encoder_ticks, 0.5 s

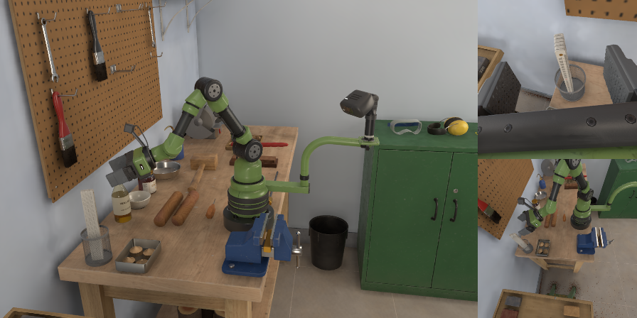R joints 43 27 118 -154 47 146, 265 -341 284, 36 -87 -33, -93 -38 0, 94. Camera 1324 243 770, -91 -19 -37, -19 98 -2
2533,2356,3391,294,2585,3707,94

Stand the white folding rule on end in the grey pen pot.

done
